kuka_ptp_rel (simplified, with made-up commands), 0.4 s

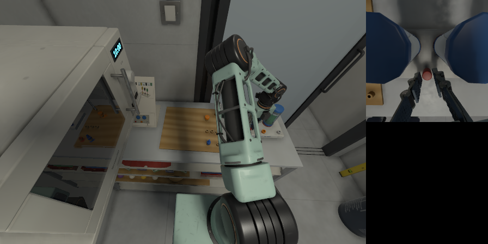R joints -12 63 -52 97 62 53 98, 502 -214 74, 0 -1 -100, 27 -96 1, 29. Torso joints 392. Base. Camera -6 139 761, 61 3 -79, 5 -100 0

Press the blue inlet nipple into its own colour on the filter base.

PTP_REL {A1 -0.49, A2 -0.81, A3 -0.43, A4 0.49, A5 -0.55, A6 0.24, A7 0.03}
GRIP(40.1)
